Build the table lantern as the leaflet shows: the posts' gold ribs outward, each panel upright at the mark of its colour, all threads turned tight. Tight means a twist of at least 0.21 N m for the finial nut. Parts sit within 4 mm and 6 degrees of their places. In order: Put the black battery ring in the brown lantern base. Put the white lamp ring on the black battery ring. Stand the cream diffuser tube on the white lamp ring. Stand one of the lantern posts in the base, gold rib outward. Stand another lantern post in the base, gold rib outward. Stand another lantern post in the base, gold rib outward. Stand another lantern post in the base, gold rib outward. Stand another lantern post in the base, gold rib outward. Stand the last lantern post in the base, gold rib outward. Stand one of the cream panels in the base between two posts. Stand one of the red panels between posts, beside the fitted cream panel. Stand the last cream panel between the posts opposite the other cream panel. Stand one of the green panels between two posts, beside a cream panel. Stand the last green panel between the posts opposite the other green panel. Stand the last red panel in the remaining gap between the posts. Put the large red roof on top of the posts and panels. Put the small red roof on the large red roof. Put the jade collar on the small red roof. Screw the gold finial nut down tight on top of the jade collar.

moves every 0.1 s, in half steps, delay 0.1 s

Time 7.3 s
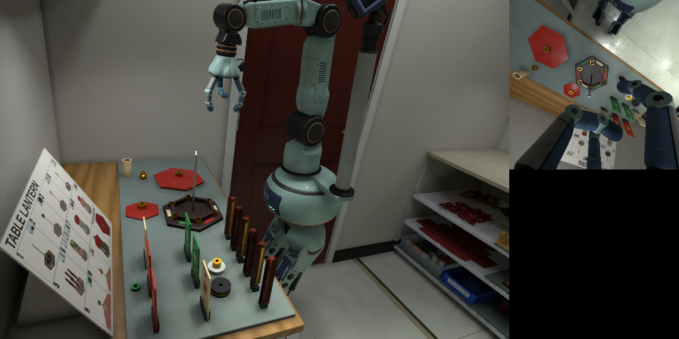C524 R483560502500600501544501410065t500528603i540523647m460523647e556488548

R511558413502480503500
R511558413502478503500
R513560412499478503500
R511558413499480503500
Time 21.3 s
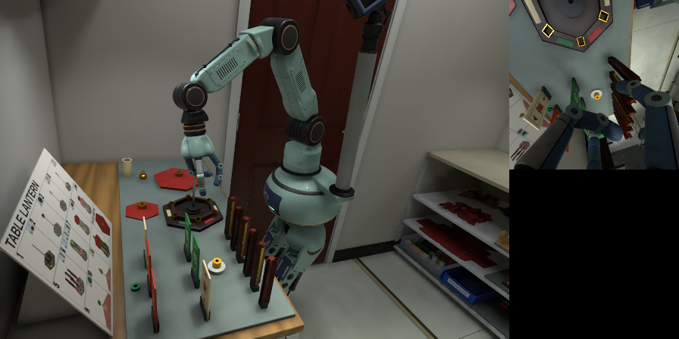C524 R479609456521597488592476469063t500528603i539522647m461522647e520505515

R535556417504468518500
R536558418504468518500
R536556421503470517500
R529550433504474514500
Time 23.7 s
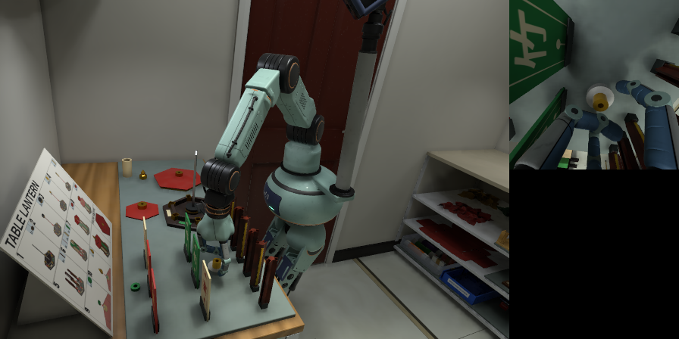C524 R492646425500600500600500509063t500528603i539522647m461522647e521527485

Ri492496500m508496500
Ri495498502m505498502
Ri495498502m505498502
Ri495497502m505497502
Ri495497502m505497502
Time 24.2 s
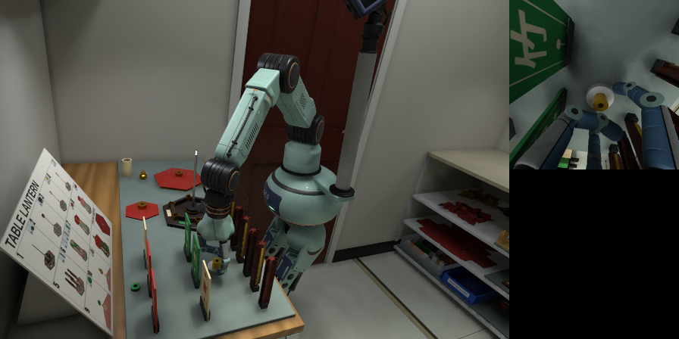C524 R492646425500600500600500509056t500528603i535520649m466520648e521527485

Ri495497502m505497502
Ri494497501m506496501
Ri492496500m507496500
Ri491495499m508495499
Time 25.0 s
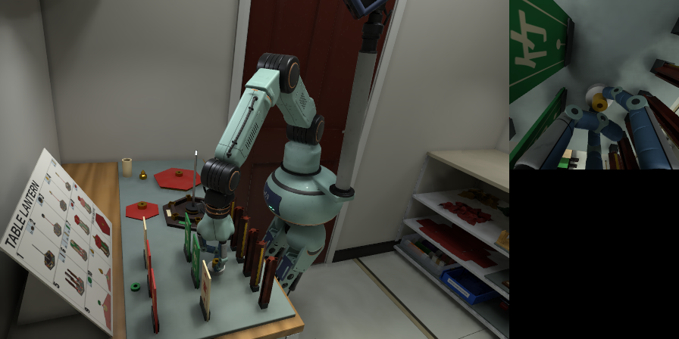C524 R492646425500600500600500509032t500528603i519511650m481511650e521527485

Ri491494497m509496498
Ri490495496
Ri490497496m509499497
Ri490499496
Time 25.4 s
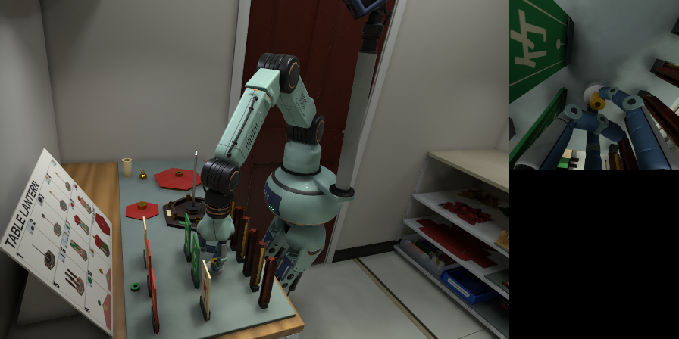C524 R492646425500600500600500509028t500528603i517507650m482507650e521527485

hold
hold
R500496500
R500478500
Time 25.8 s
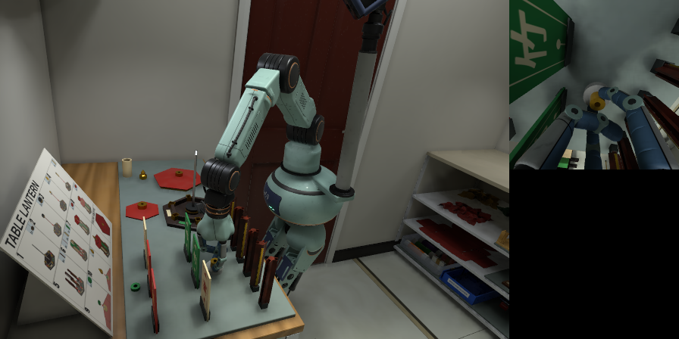C524 R492646425500600500600500509028t500528603i517507649m482507650e521527485

R498458501
R497430507500504500500
R495412518500508500500
R487410539502516499500
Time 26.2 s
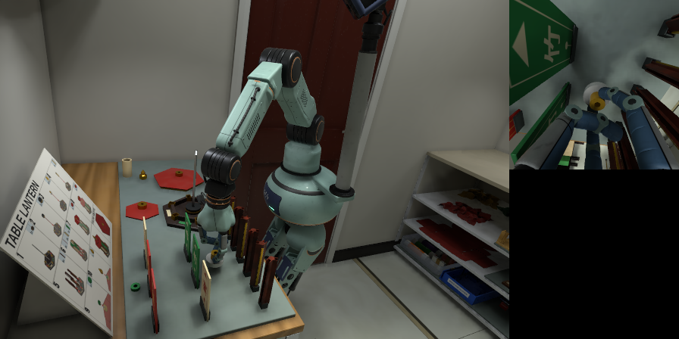C524 R492636426500600500600500508027t500528603i517507649m482507650e523522488

R478416559502526499500
R471424575500536500500
R469436583502538499500
R469440586502538499500
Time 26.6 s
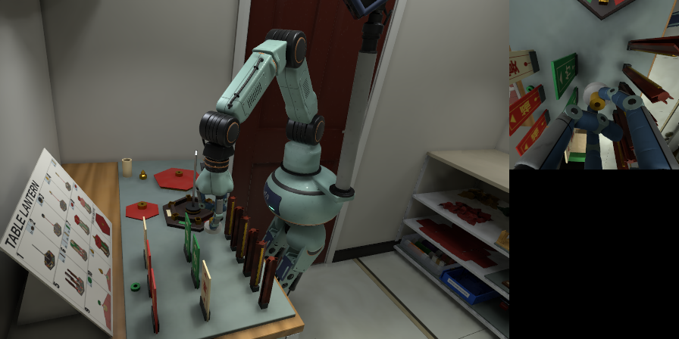C524 R487618438500600499599500489028t500528603i517507649m482507650e525509502

R467438587502540499500
R466438585502540499500
R466440585502540499500
R467440587503540501500
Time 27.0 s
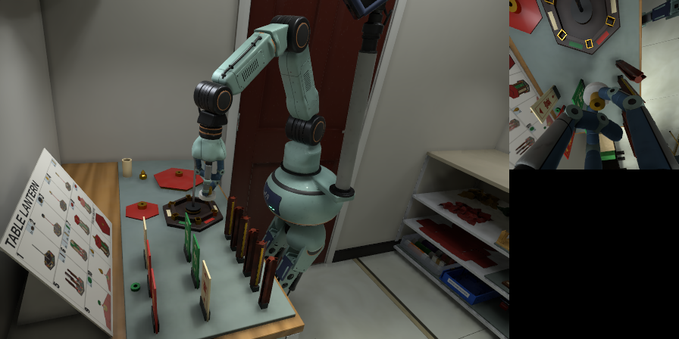C524 R480604456500600499592500461027t500528603i517507649m482507650e528500516

R467440587503540501500
R468440584502538499500
R468440584502538499500
R471448575502534499500
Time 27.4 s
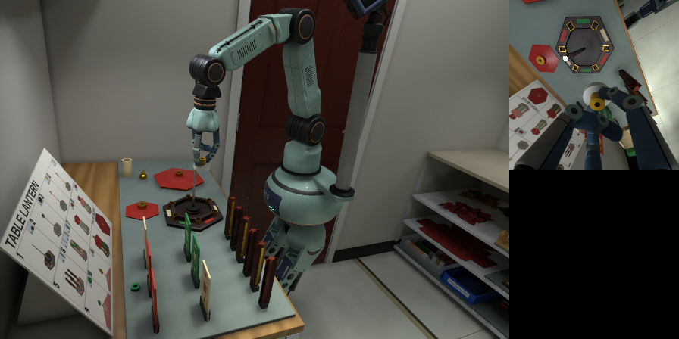C524 R473591476500600499576500435028t500528603i516507649m482507650e533494529

R474454564502530499500
R481468545503522501500
R488478529501514502500
R491486520501510502500
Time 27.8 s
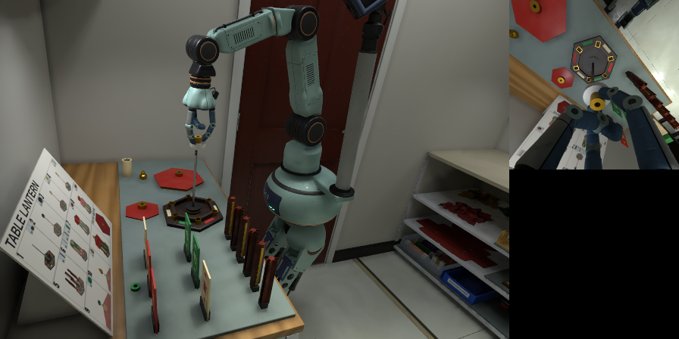C524 R468581490500600500559500419028t500528603i516507649m482507650e536492536

R494490513502506499500
R497496507502502499500
hold
hold
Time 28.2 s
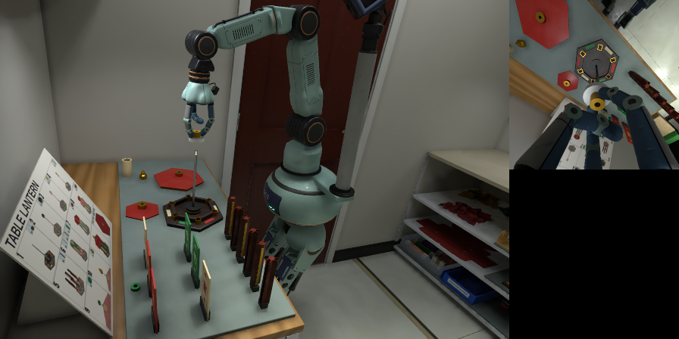C524 R466578493500600500555500416028t500528603i516507649m482507650e537492537

hold
R502518496
R503534493
R503536493
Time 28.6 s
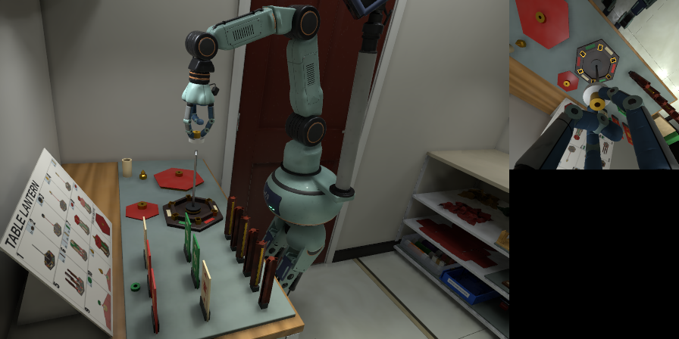C524 R467580492500600500555500417028t500528603i516507649m482507650e537492536

R501532494
R502530499
R500528500
R498532501496500498500
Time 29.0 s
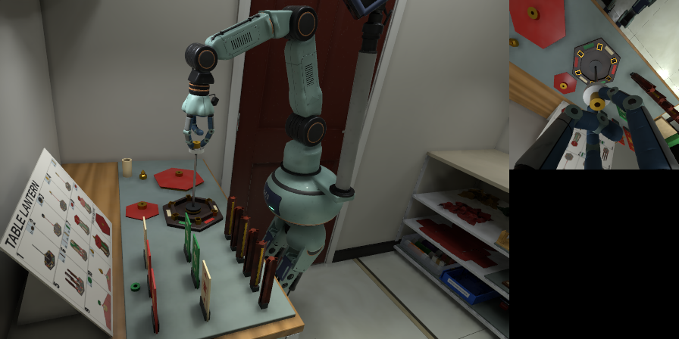C524 R467588491500600501555500417027t500528603i516507649m482507650e535493535

R498536501492500495500
R498526504481500488500
R497516507468500480500
R495512508464500476500
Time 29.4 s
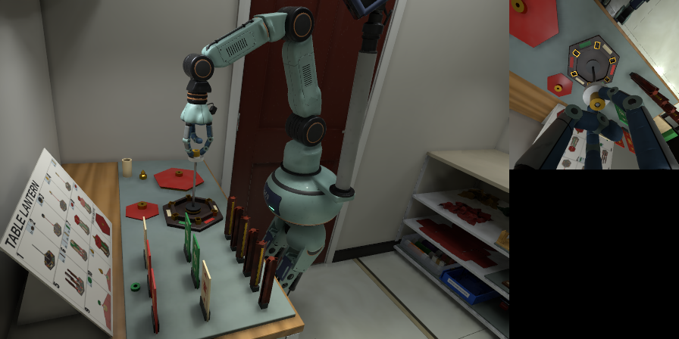C524 R467594491505600493555491417028t500528603i516507649m482507650e532494535

R495510508464500476500
R496512505462500477500
R496512505461500475500
R497514507461500475500
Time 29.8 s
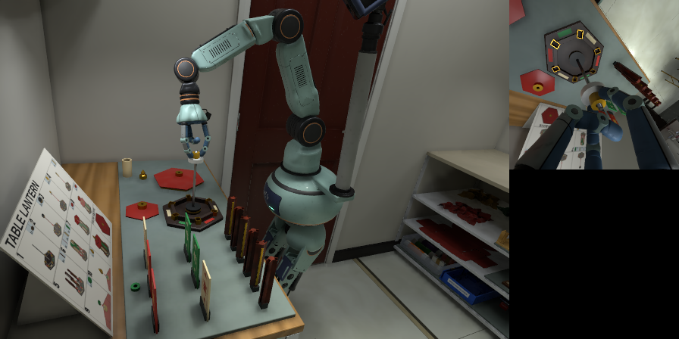C524 R467597492523591466550459424027t500528603i517507649m482507650e524496537

R496520505464500476500
R498546504475500483500
R499574503485500491500
R500590500
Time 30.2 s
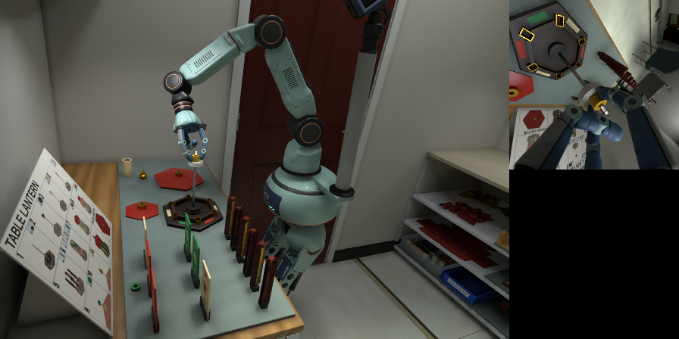C524 R466602492537574445541433438028t500528603i517507649m482508650e511503539

R498594501
R499596503
R498588501
R500572500
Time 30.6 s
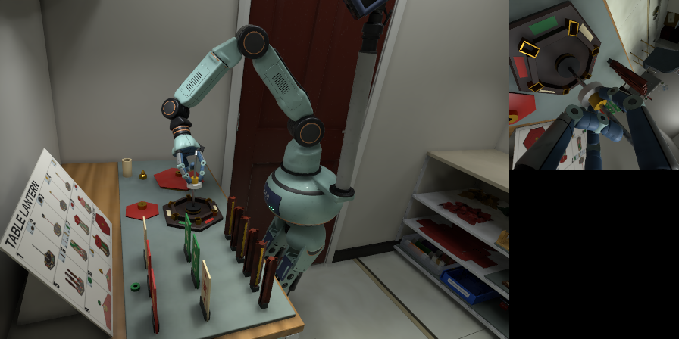C524 R466622492539572442540430440028t500528603i517507649m482508650e499512538

R501556502
R501540502
R500532500
R498524501
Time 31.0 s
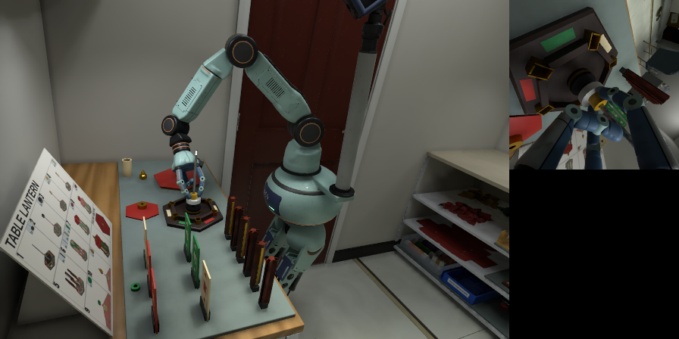C524 R467635492538572442540431440028t500528603i516507649m482508650e492519537

R498516501
hold
hold
hold
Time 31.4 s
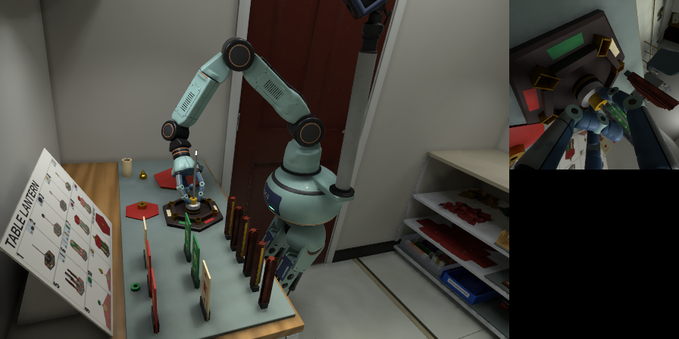C524 R466639492538572442540431440028t500528603i516507649m482508650e490522536

R500500500
Ri506503500m494504500
Ri505503499m495503499
Ri505503499m495503499
Ri505503499m495503499
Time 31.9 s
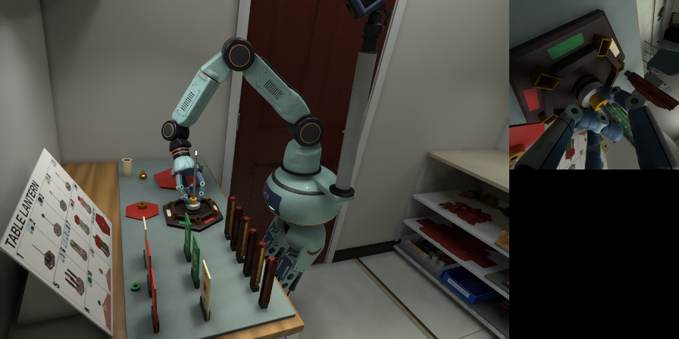C524 R466639492538572442540431440032t500528603i519509649m479510649e490522536

Ri505504499m496504499
Ri505504499m496504499
Ri505505500m496504499
Ri506505500m495504499
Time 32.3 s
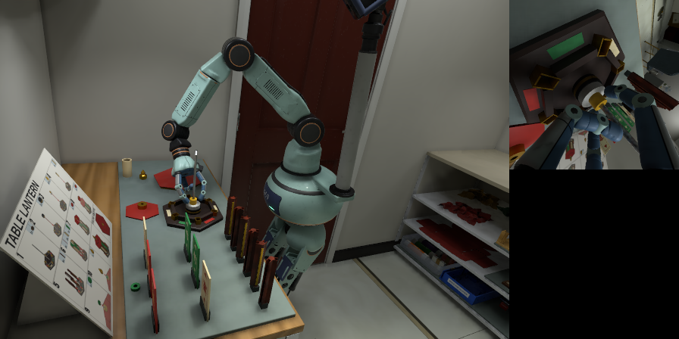C524 R466639492538572442540431440041t500528603i525513647m474514648e490522536

Ri506505500m494504499
hold
hold
hold
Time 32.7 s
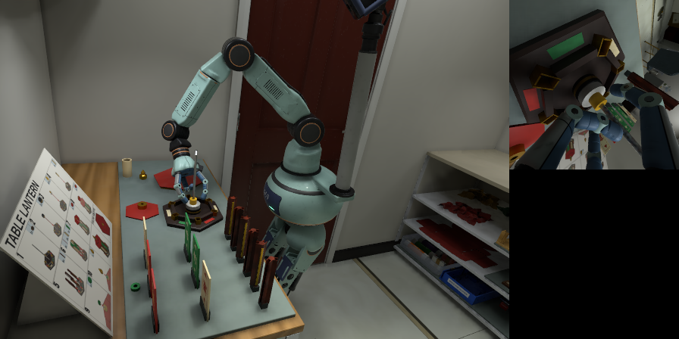C524 R466639492538572442540431440051t500528603i531518647m468518647e490522536

hold
R497482507
R489462516
R476450534500502500500
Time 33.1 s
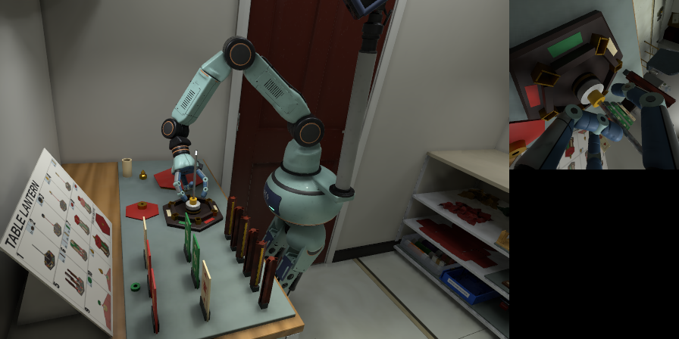C524 R466636493538572442540431440053t500528603i532519647m467519647e491521537

R461448551499508498500
R442464562501522497500
R428486566502536499500
R422498568503546501500
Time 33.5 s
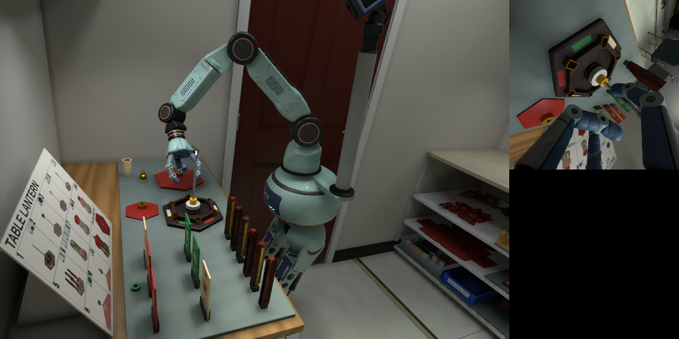C524 R455627505531572438532431435053t500528603i532519647m467519647e493517544

R419502567503550501500
R420504564502550499500
R418504565501550502500
R420504564501550502500
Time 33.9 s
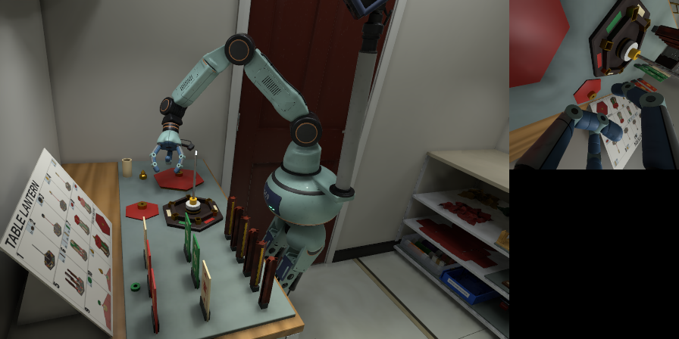C524 R437628519508573432505432427053t500528603i532519647m467519647e491519553

R420504564503552501500
R420504564503552501500
R419504563503550501500
R417504564503552501500
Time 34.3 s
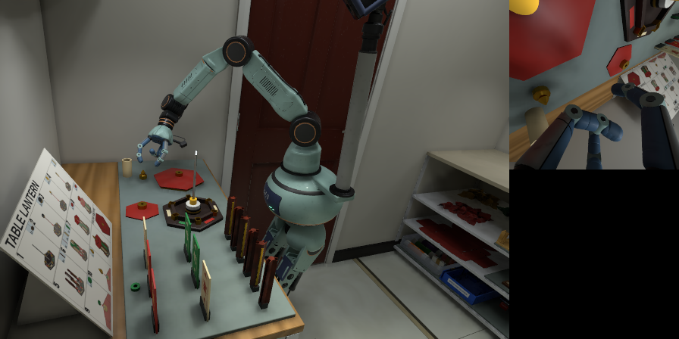C524 R418629534482574435477433429053t500528603i532519647m467519647e490521560

R421504559503550501500
R430504554503544501500
R442502543504536502500
R458502531502528503500
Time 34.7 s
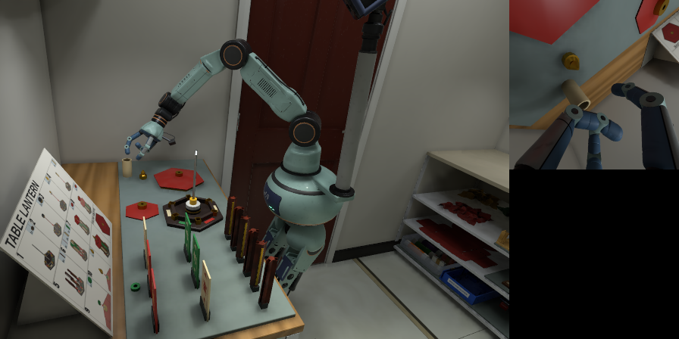C524 R401630546462575447454434440053t500528603i532519647m467519647e488524563

R472502520501518502500
R481502512502512499500
R488500507500508500500
R495500503501504502500
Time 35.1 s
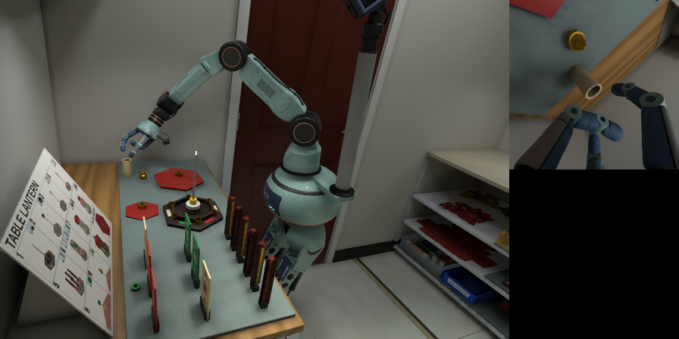C524 R395630551455576453447435446053t500528603i532519647m467519647e487526564

R498500501
hold
hold
R501516497
R500532496
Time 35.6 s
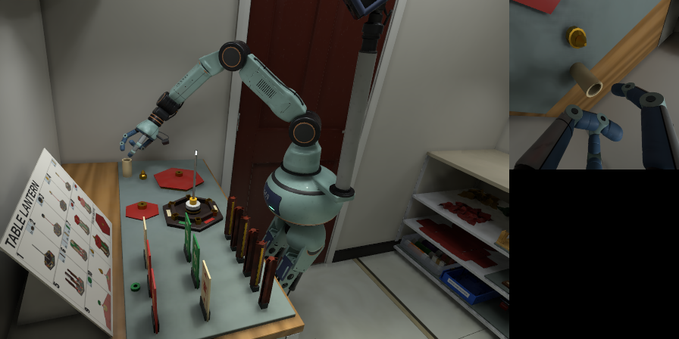C524 R394630551454575453447434446053t500528603i532519647m467519647e487526564

R500538496
R500534496
R502526496
R501518497
